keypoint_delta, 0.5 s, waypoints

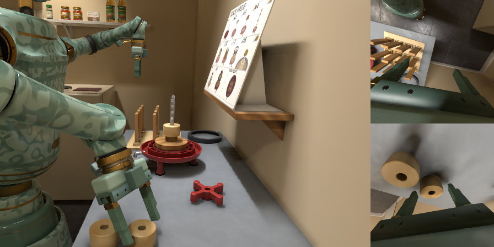R -74 325 455, 39 90 -21, 48 -1 88, 76. L -219 85 1260, 0 100 0, -10 0 100, 110. Base. Camera 362, 1 24 97, 100 -4 0

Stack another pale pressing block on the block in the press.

R501511499502498498502498498 L500500501 B500500500
